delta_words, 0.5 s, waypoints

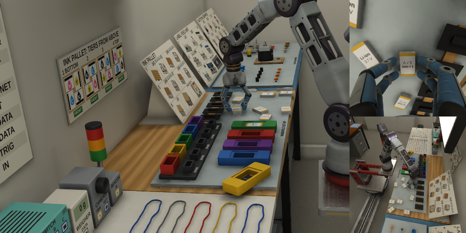R 179 666 1953, 0 100 0, -100 0 1, 42, tips 18 -29 146, 18 29 147, -18 29 146, -18 -29 147. Base. Camera 1506, -4 33 94, 99 11 0

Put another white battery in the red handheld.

R down 9 tipaway 0 close 2t500501500i500498500m500498500r500502500
